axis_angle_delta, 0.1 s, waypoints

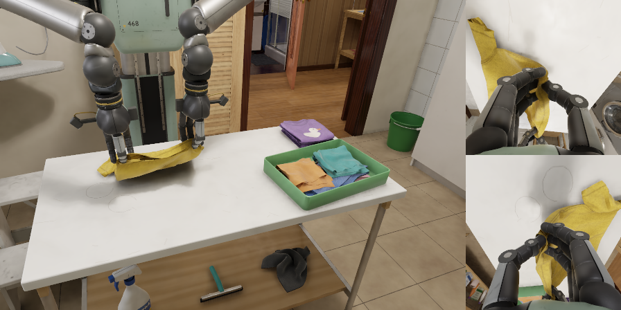R 574 -160 917, 0 6 -100, -100 -2 0, 0, tips 0 -5 142, 23 5 144, 0 13 146, -23 6 144. L 562 34 922, 0 -6 -100, 99 10 0, 1, tips 0 6 143, 23 -5 144, 0 -13 147, -23 -7 145. Base. Camera 1362 -164 1374, -80 32 -51, 35 94 3

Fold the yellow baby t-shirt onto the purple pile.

right position: -2.7 -0.1 5.8; rotation: 0.87 0.34 -0.37 1.2; gripper: 0.0; thumb: 0.0 0.6 -0.3; index: 0.0 0.0 -0.1; middle: 0.0 -0.8 -0.2; ring: 0.0 0.0 0.0
left position: -2.1 0.2 5.9; rotation: 0.48 0.33 0.81 0.9; gripper: 0.1; thumb: 0.0 -0.7 -0.3; index: 0.0 0.0 0.0; middle: 0.0 0.9 -0.2; ring: 0.0 0.1 0.0
base: 0.0 -0.1 0.0
